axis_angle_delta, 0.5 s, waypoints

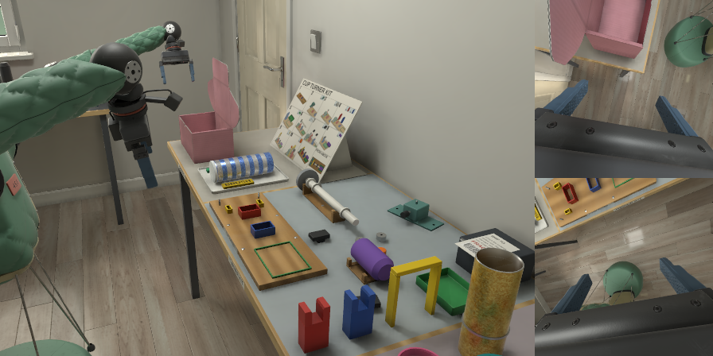R 472 -431 299, 18 20 -96, -7 -97 -22, 110. L 734 660 240, 0 -41 -91, -100 0 0, 110. Base. Camera 398 -1324 643, 32 86 -40, 94 -35 -2

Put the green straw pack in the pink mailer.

right position: 1.8 -1.5 -1.2; rotation: 0.77 -0.63 -0.10 8.8
left position: 0.0 0.0 0.0; rotation: -0.98 -0.13 0.14 0.4
base: 0.0 0.1 0.0
